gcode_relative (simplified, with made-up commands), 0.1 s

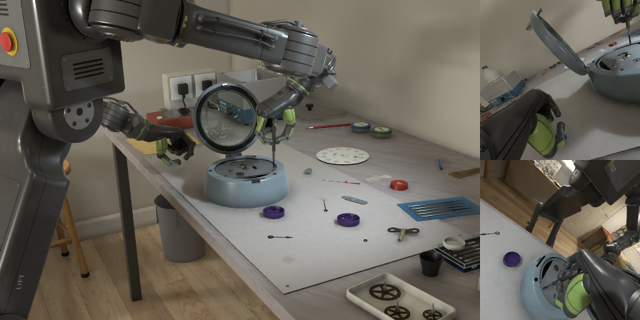R 458 -207 122, -8 9 -99, -85 52 11, 0, tips 18 36 106, 19 53 108, 6 45 63, -10 43 56, -22 42 51. L 450 79 26, 22 -29 -93, -91 29 -31, 3, tips 17 -34 107, 18 -60 107, 6 -43 74, -10 -40 66, -21 -39 59. Base. Camera -620 -997 554, 73 60 -33, 62 -78 -4

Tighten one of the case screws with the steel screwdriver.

T1 G91 G1 X0.3 Y0.2 Z-0.1 A0.2 B0.0 C-10.7 S0.0
T1 M100 (thumb) 0.5 1.0 -0.6
T1 M100 (index) 0.6 -1.0 -1.1
T2 G91 G1 X0.0 Y0.0 Z0.0 A0.0 B0.0 C0.0 S2.9
